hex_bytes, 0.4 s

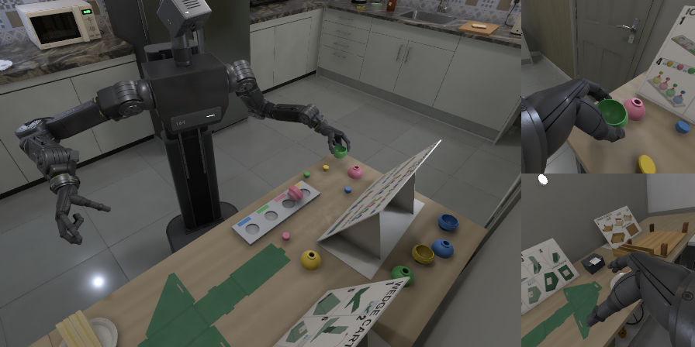R -405 564 477, 81 53 -25, -29 0 -96, 81, tips 13 -11 103, 20 89 104, 5 90 105, -8 34 56, -18 33 50. L 334 733 1018, 18 64 -75, -97 0 -23, 53, tips 13 -7 105, 20 -71 105, 5 -72 105, -8 -34 52, -17 -33 48. Base. Camera 796, 0 65 76, 100 0 0

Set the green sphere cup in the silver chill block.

800800800800800800000800800800800800800800800800800800800800800800AD1A4C8895557F8A4288C8008008008008008008008008008018017EE7F98007EC800800800
